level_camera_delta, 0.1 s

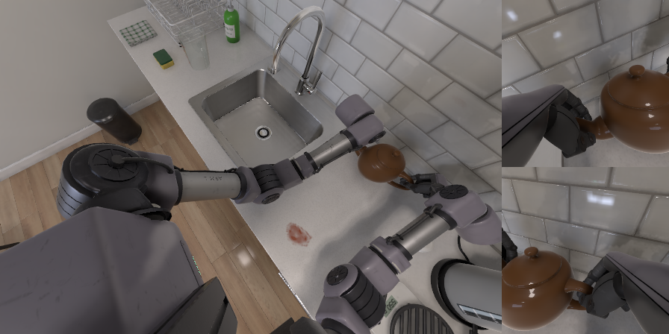R 519 587 175, -29 88 38, 80 1 59, 0, tips 13 41 122, 20 47 123, 5 44 66, -11 40 59, -27 38 54. L 403 593 330, 15 96 -21, -80 0 -60, 18, tips 14 -29 124, 22 -63 125, 5 -60 125, -12 -56 122, -30 -58 110. Base. Camera 1576, 0 93 36, 100 0 0

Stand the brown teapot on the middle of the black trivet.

R502480501500499499500t508534480i497465474m500500498r500501498l500501499 L501479502500500500485t505460480i498524490m500512494r500500500l500499500 B500500500
